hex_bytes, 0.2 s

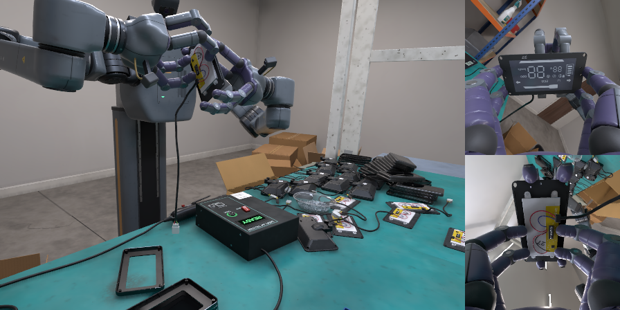R -67 -59 664, 74 12 66, -58 59 56, 45, tips 22 -33 156, 22 31 156, -22 31 155, -22 -33 155. L -65 -35 663, -74 -14 -66, -34 -76 55, 141, tips 23 81 176, 22 -79 177, -22 -76 177, -22 75 178. Camera 374, 1 22 98, 100 -4 0

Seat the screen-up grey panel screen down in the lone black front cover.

800800800800800800CF38008017F88007F57FD8007F17FF8008048088008008008008008002B8800800800800800800800800800800800800
